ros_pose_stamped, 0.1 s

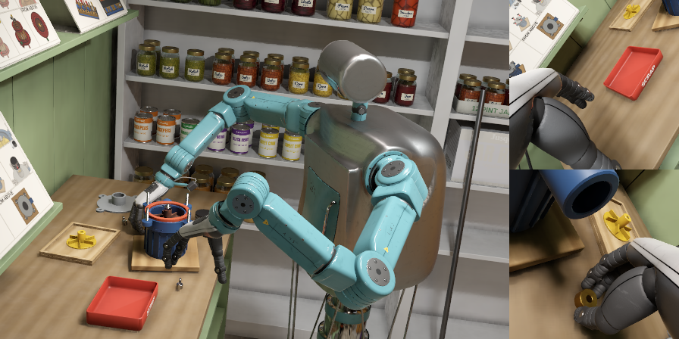R 508 -350 875, 0 0 -100, 96 27 0, 21, tips 15 29 124, 25 65 125, 7 65 126. L 528 291 1090, 0 0 -100, -71 71 0, 96, tips 15 12 123, 21 -106 124, 4 -106 125. Base. Camera 861 1459 1760, -33 -88 -35, -94 31 9
right_pose: {position: {x: 0.5084, y: -0.3496, z: 0.8749}, orientation: {x: 0.604, y: 0.797, z: 0.001, w: 0.001}}
right_gripper: {position: 0.0213}
right_thumb: {thumb_x: 0.0149, thumb_y: 0.0288, thumb_z: 0.1244}
right_index: {index_x: 0.0247, index_y: 0.0653, index_z: 0.1252}
right_middle: {middle_x: 0.0065, middle_y: 0.0650, middle_z: 0.1257}
left_pose: {position: {x: 0.5284, y: 0.2910, z: 1.0896}, orientation: {x: 0.382, y: -0.924, z: 0.001, w: 0.001}}
left_gripper: {position: 0.0960}
left_thumb: {thumb_x: 0.0152, thumb_y: 0.0120, thumb_z: 0.1231}
left_index: {index_x: 0.0212, index_y: -0.1056, index_z: 0.1242}
left_middle: {middle_x: 0.0041, middle_y: -0.1062, middle_z: 0.1253}
base: {forward: 0.0000, left: 0.0000, turn_left: 0.000}

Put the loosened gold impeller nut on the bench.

right_pose: {position: {x: 0.5080, y: -0.3500, z: 0.8739}, orientation: {x: 0.601, y: 0.799, z: 0.001, w: 0.001}}
right_gripper: {position: 0.0398}
right_thumb: {thumb_x: 0.0149, thumb_y: 0.0183, thumb_z: 0.1244}
right_index: {index_x: 0.0237, index_y: 0.0749, index_z: 0.1252}
right_middle: {middle_x: 0.0065, middle_y: 0.0757, middle_z: 0.1257}
left_pose: {position: {x: 0.5284, y: 0.2909, z: 1.0899}, orientation: {x: 0.382, y: -0.924, z: 0.001, w: 0.001}}
base: {forward: -0.0001, left: -0.0001, turn_left: 0.000}
